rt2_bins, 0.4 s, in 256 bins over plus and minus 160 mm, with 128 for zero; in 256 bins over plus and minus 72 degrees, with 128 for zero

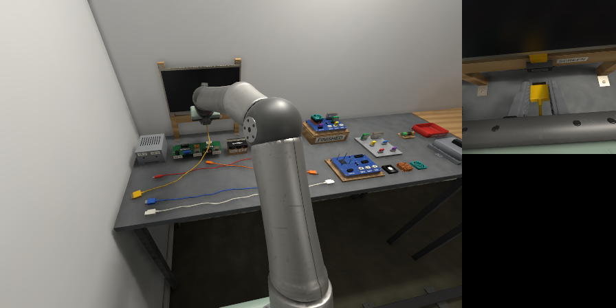R 763 120 114, 66 0 -75, 0 -100 0, 26. Base. Head -10 40. Camera 16 135 540, 75 -13 -64, -17 -99 0

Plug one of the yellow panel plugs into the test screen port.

0 130 127 129 128 122 128 255 128 128 128 128 128
